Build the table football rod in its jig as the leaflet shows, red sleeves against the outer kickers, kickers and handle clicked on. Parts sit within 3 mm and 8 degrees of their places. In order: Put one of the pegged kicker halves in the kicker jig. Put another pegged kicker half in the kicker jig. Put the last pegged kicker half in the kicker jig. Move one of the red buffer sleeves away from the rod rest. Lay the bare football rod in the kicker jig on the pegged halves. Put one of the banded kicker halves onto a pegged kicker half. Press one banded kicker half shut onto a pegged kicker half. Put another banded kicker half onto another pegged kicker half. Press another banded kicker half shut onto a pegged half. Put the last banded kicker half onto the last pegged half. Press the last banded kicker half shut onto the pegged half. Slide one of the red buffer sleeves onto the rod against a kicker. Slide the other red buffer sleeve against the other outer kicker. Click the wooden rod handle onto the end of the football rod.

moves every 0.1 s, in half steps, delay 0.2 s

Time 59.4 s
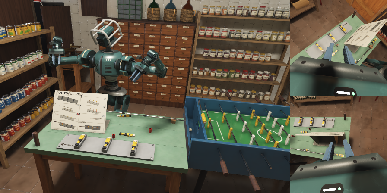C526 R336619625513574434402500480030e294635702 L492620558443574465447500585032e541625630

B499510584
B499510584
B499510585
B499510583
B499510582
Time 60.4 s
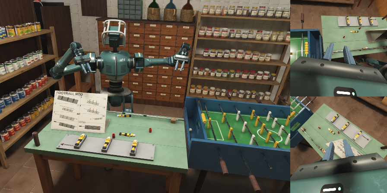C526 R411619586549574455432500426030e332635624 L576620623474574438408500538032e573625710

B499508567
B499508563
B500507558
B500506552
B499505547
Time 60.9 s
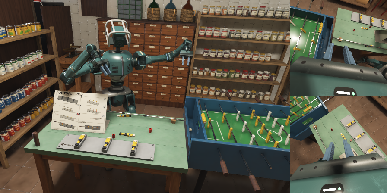C526 R446619585559574469453500412030e361635600 L597620663491574434401500513032e571625747

B499505542
B500504535
B500504528
B500503522
B500502516
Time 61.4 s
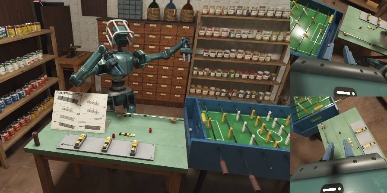C526 R468619589564574478468500405030e383635590 L604620689502574433400500497032e565625770

B500501509
hold
hold
R509506508499500501500e500490500
R522514520496498504500e508486497
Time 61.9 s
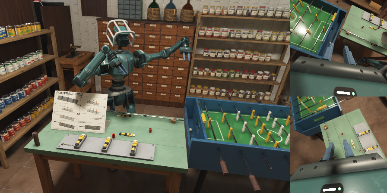C526 R473619590564574481472500404030e390635587 L605620696504574433400500493032e562625777

R542526534495498509500e532488491
R560536550494496513500
R573544562492494515500e577478488
R578550569490492515500e586474493
R580552573488492516500e595472498
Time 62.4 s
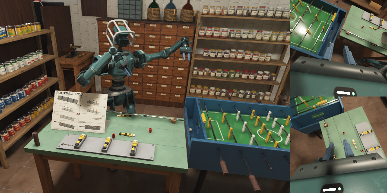C526 R483626599559578479475494403030e397632585 L605619696504574433400500493032e562625777

R581552574488490516500e601468506
R578554574487488515500e599474512
R575558575487484515500e603488522
R573560578485480516500e605500529
R569564579484474515500
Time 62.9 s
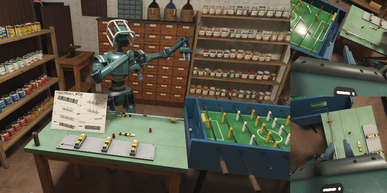C526 R505641620549583475486479403030e423624586 L605619696504574433400500493032e562625777

R565568581481468515500
R557574580480462517500
R543576575478452518500
R528578570477446520500
R514576560478440518500
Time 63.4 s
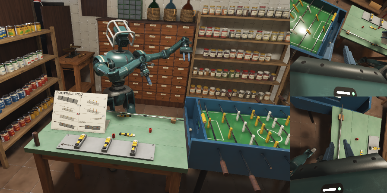C526 R522659641543586473519462409030e450625597 L605620696504574433400500493032e562625777

R500568548480438517500
R485564538481438515500
R475560528482438514500
R467556519484438515500
R462552509484438515500
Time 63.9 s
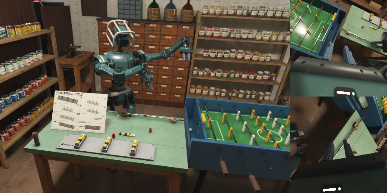C526 R522679656543588480569454444030e459629603 L605620696504574433400500493032e562625777

R455550503487438515500e467516477
R449546498487436515500e460516473
R446544492485436516500
R444544485485436516500
R442540478488438516500
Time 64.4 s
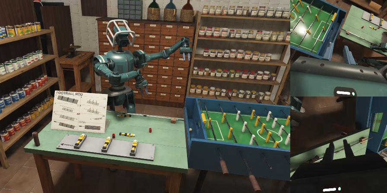C526 R510692657540591491592460501030e452633598 L605620696504574433400500493032e562625777

R436540473490436518500
R436538467488436519500
R438536461487436518500
R439534454490438518500e451472483
R439534449490438520500e451472483
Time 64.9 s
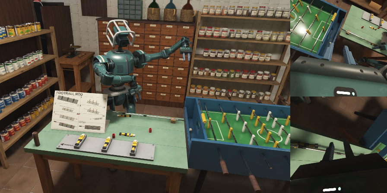C526 R494703650527596500578478558030e438630591 L605620696504574433400500493032e562625777

R444532440490438520500e457476489
R451530435490440520500e458484490
R462530432491446519500e468488493
R472530432494454519500e480488496
R484526449495468514500
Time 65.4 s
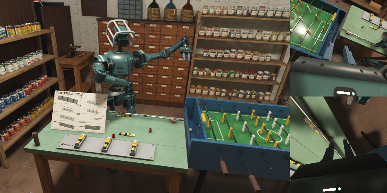C526 R478713634509600502536495593030e425624587 L605620696504574433400500493032e562625777

R494524468498482509500
R501514487499492504500
hold
R500500500
hold
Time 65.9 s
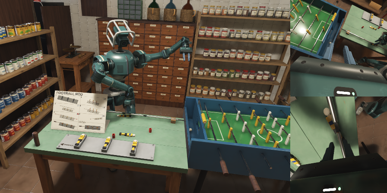C526 R476718624500600500516500599030e423624586 L605620696504574433400500493032e562625777

R500502500
R500508503
R499518507500498500500
R498530509
R498538506500498500500
R499534501
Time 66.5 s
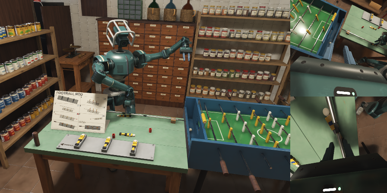C526 R476720625500600500516500599030e424625586 L605620696504574433400500493032e562625777

R500524500
R501512501
R500504500
hold
R500500500500500500470
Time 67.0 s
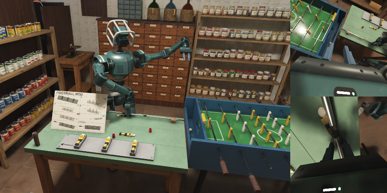C526 R475727626500600500515500599030e426630587 L605620696504574433400500493032e562625777

hold
hold
hold
hold
hold
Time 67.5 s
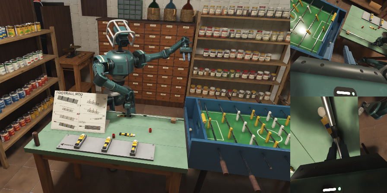C526 R475728626500600500515500599014e426630587 L605620696504574433400500493032e562625777

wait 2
R501484499
R501466496
R504436493
R505410486500504497500
R511398464500510497500e460436500
R513398440500514497500e455440503
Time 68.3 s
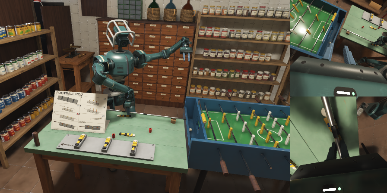C526 R476721625499600500515500599013e424626586 L605620696504574433400500493032e562625777

R518416417500520497500e455458503
R521440398500524497500e462478501
R521464385500530497500e472496499
R521478380498534496500e487502499
R517494379497538497500e499508499
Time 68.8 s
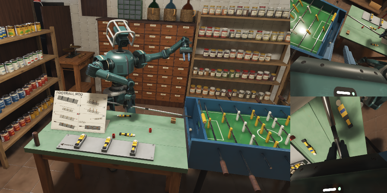C526 R480698607500600500529500596013e413613586 L605620696504574433400500493032e562625777

R514502376497540497500e505518497
R509508378497544497500e513518498
R506510385497544497500e523516499
R502510392497546497500
R497508398497548497500
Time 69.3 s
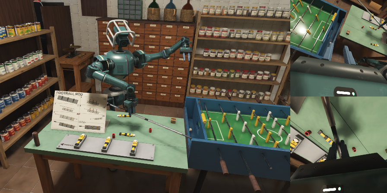C526 R484697573501600500562500578013e413617586 L605620696504574433400500493032e562625777

R490506409497550497500
R486502419499550499500
R484498430497550500500
R481494440497548500500
R477490450499548499500
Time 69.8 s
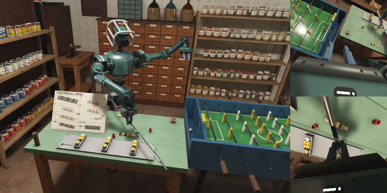C526 R483700547501600499591499542013e420623586 L605620696504574433400500493032e562625777

R472486456499548499500
R469482465500548500500
R466480472500546500500
R463478478500546500500
R461474484500546500500
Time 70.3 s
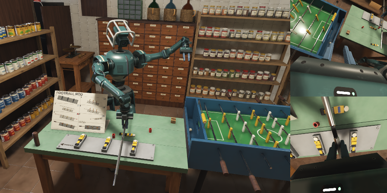C526 R476698533501600498600499495013e423625586 L605620696504574433400500493032e562625777

R460472491500546500500
R459472495500546500500
R456472498501546499500e462472498
R455474503501546499500
R454476507501546499500
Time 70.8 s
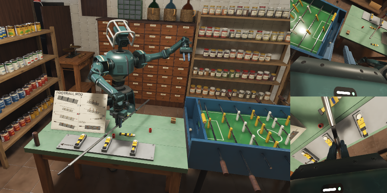C526 R466692529500600498587499451013e416622585 L605620696504574433400500493032e562625777

R452480509503548500500
R452484509503548500500
R454488510501548501500
R454498510500546500500e452502503
R455508508501546499500e454510504
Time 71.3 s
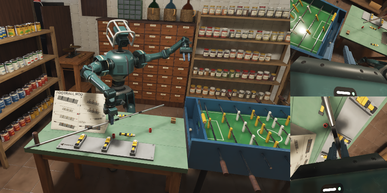C526 R453687530500600499555499416013e403616586 L605620696504574433400500493032e562625777

R456526504501548499500
R462544498501548499500
R467572489501544499500
R474592485500538500500
R482596484500528503500
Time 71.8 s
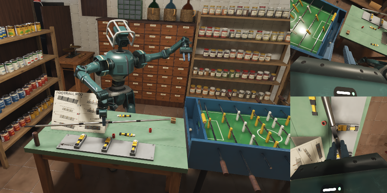C526 R441693531500600500511500401013e393619587 L605620696504574433400500493032e562625777

R493586486499516501500
R499562492500506500500
R498538496
R501514499499500501500
R500500500
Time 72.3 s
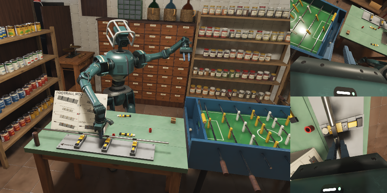C526 R437717528500600501487501401013e398631585 L605620696504574433400500493032e562625777

hold
hold
R500496500500502500500
hold
R502500504
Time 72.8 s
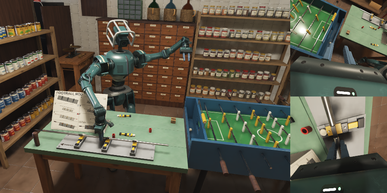C526 R437719528500600500487500401013e399632585 L605620696504574433400500493032e562625777

R503506505501498501500
R500510506503498503500
R502510504
R500506500
R501502499
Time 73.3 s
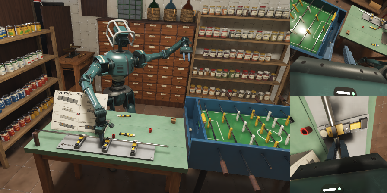C526 R437722528499600501487501401013e401634585 L605620696504574433400500493032e562625777

R500500497
R500500497
R499500499
R499500501
hold
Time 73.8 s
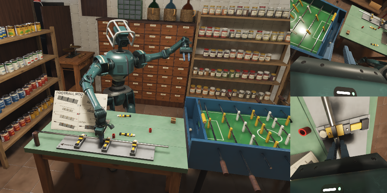C526 R437723528499600501488501401013e402635585 L605620696504574433400500493032e562625777

R500500500500504500500
hold
R500496500
R500498500499502501500
hold
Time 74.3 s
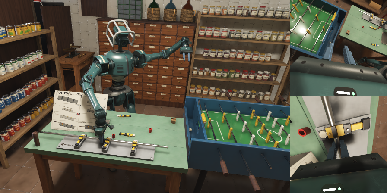C526 R437724528499600502487501401013e402635585 L605620696504574433400500493032e562625777

hold
hold
R500500500500500500513
hold
R500500500
hold
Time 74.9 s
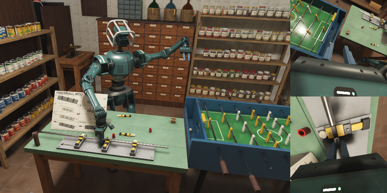C526 R437724528499600501487501401018e402635585 L605620696504574433400500493032e562625777

hold
hold
R501490501
R500476500
R500456500501500501500
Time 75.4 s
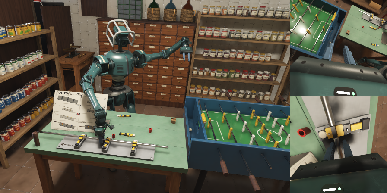C526 R437724528499600501487501401026e402635585 L605620696504574433400500493032e562625777

R499440501504498501520
R497440500504496501500
R496452502504496504500
R499466501500500500500e493474502
R503478500496504496500
